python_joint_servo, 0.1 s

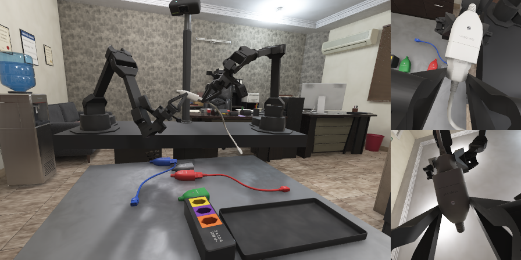R joints 50 42 112 153 116 -161, 312 -47 293, 4 67 74, -100 3 2, 42. L joints 51 11 94 34 49 122, 313 29 274, -2 -63 -78, -100 3 0, 31. Camera 994 -90 296, -97 13 -20, 12 99 3
right.servo_j([0.865, 0.739, 1.953, 2.674, 2.022, -2.810])
right.gripper.move(0.042)
left.servo_j([0.882, 0.195, 1.647, 0.588, 0.847, 2.126])
left.gripper.move(0.031)

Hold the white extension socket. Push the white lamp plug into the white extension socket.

right.servo_j([0.862, 0.739, 1.952, 2.674, 2.022, -2.810])
right.gripper.move(0.032)
left.servo_j([0.881, 0.200, 1.639, 0.585, 0.850, 2.129])
left.gripper.move(0.021)
